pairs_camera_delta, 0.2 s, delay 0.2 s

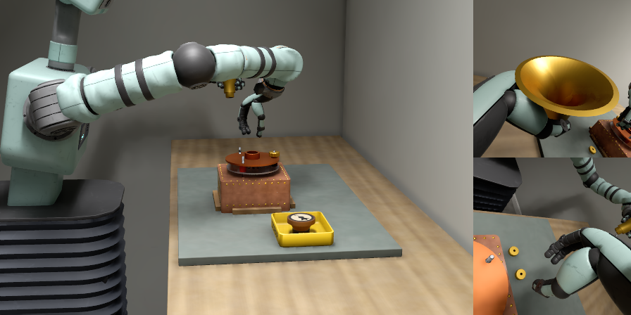R 40 -65 1686, 1 97 24, -64 -18 75, 35, tips 13 16 104, 20 63 105, 5 63 105. L -21 -211 1980, 9 53 -84, -100 3 -8, 28, tips 13 -19 105, 19 -58 105, 5 -60 105. Base. Camera 1363, -1 -97 -25

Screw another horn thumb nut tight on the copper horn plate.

R: position x=-13 y=+46 z=+39 rotation rx=+0.0 ry=-19.9 rz=-5.1 grip=+1 thumb thumb_x=-1 thumb_y=+1 thumb_z=+0 index index_x=+0 index_y=+1 index_z=+0 middle middle_x=+0 middle_y=+0 middle_z=+0 | L: position x=+0 y=+0 z=-1 rotation rx=+0.1 ry=+0.0 rz=+0.0 grip=-15 thumb thumb_x=+2 thumb_y=-13 thumb_z=-3 index index_x=-1 index_y=+6 index_z=-1 middle middle_x=+1 middle_y=+6 middle_z=-2 | base forward=+0 left=+0 turn_left=+0.0
